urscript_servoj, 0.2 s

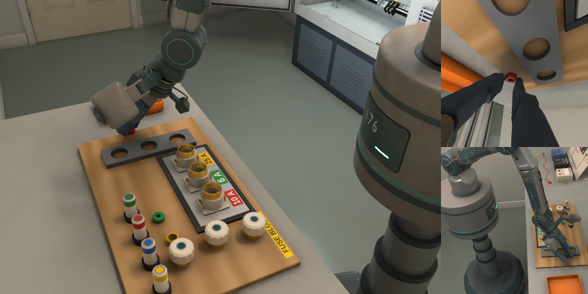R joints 20 59 108 -1 -23 13, 629 -221 48, 55 -20 -81, 50 86 12, 20. Torso joints 327. Camera 569 567 566, -15 -79 -60, -98 19 0
servoj([0.3559, 1.0304, 1.8878, -0.0151, -0.4021, 0.2219])
rq_move(197)
set_torso([0.327])

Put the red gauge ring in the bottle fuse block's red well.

servoj([0.3257, 0.9403, 1.9981, -0.0241, -0.4295, 0.2271])
rq_move(211)
